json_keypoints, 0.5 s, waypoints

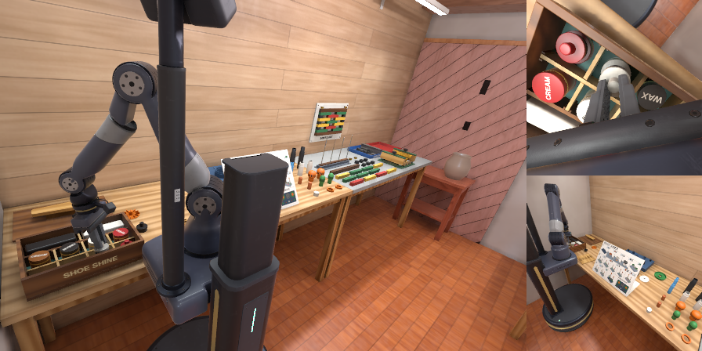R 237 276 94, -10 -14 -99, -80 60 -1, 15. Base. Camera -592 360 688, 69 -61 -39, -62 -78 12
{"arm": {"points": [248.4, 292.1, 212.2, 250.7, 265.3, 94.0, 223.0, 285.9, 93.8]}, "base": [0.0, 0.0, 0.000]}

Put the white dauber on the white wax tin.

{"arm": {"points": [249.4, 292.7, 186.7, 249.7, 267.3, 68.5, 226.1, 284.9, 68.3]}, "base": [0.0, 0.2, 0.000]}
